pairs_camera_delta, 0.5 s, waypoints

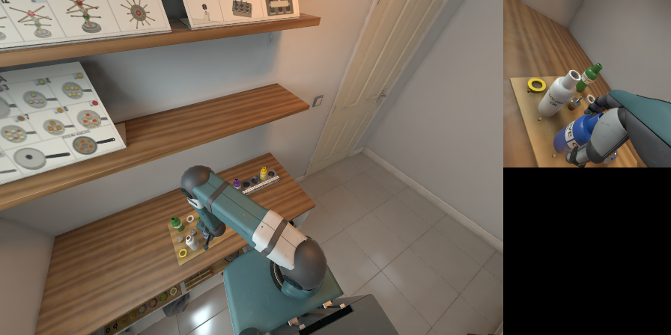R -256 368 947, 0 65 76, -82 -43 37, 68, tips 15 6 124, 21 89 126, 4 88 125. Base. Camera 1059, 0 -65 -76

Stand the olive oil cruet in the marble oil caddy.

position x=+0 y=+1 z=+3 rotation rx=+0.2 ry=-0.1 rz=+0.2 grip=-18 thumb thumb_x=+0 thumb_y=+12 thumb_z=+0 index index_x=+0 index_y=-10 index_z=+0 middle middle_x=+0 middle_y=-12 middle_z=+0 | base forward=+0 left=+0 turn_left=+0.0
